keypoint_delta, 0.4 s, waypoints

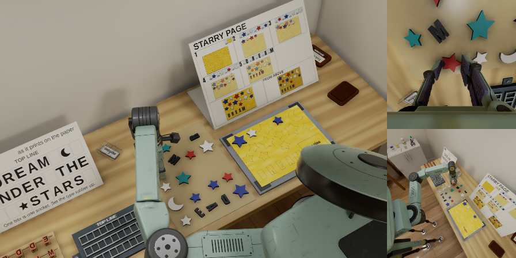R -174 1271 799, 0 100 0, 30 0 -95, 43. Base. Camera 2147, -4 80 60, 100 5 0

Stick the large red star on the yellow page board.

R500502500504500487495500512
